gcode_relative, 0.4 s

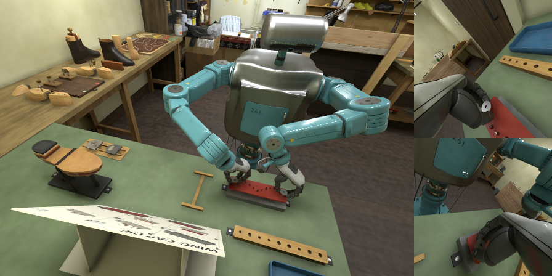R 509 -82 915, 0 -1 -100, -49 87 -1, 18, tips 16 30 124, 24 62 125, 6 64 125. L 509 96 916, 0 0 -100, -18 -98 0, 18, tips 15 -29 124, 24 -63 125, 6 -61 124. Base. Camera 939 -107 1478, -73 -15 -66, -25 97 6

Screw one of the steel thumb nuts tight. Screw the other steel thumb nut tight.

T1 G91 G1 X0.1 Y-0.3 Z-0.4 A0.2 B0.1 C-42.3 S3.2
T2 G91 G1 X0.4 Y0.7 Z-0.1 A0.0 B0.2 C-42.4 S3.1
